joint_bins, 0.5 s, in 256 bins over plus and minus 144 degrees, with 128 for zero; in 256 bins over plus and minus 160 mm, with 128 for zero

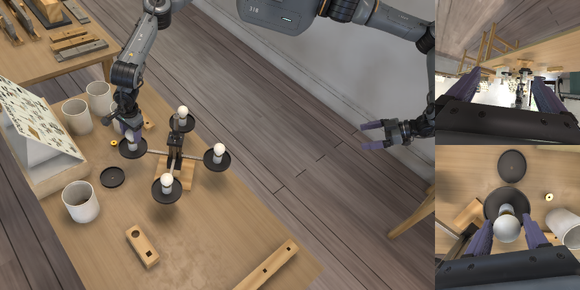R joints 80 24 -98 37 -75 3 -61, 632 -336 223, 0 -1 -100, -27 -96 1, 55. L joints 105 93 -128 84 -72 53 -6, 312 499 310, 7 -78 -62, 100 9 0, 94. Torso joints 519. Base. Camera 1275 128 1145, -62 -13 -77, -34 93 12

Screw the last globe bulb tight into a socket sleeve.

132 128 115 132 134 138 79 149 128 128 128 128 128 128 128 255 128 128 128 128
